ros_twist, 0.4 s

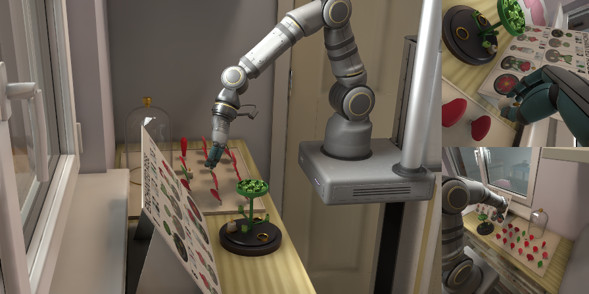R 472 151 148, 31 -16 -94, 21 97 -10, 14, tips 12 26 105, 18 52 105, 3 52 105. Base. Camera 626 1455 711, -13 -92 -37, -99 13 1

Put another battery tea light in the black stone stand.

twist: {linear: {x: -0.141, y: 0.207, z: 0.075}, angular: {x: -0.02, y: 0.09, z: -0.47}}
gripper: {position: 0.000}
thumb: {thumb_x: 0.000, thumb_y: 0.000, thumb_z: 0.000}
index: {index_x: 0.000, index_y: 0.000, index_z: 0.000}
middle: {middle_x: 0.000, middle_y: 0.000, middle_z: 0.000}
cmd_vel: {linear: {x: 0.000, y: 0.000}, angular: {z: 0.000}}
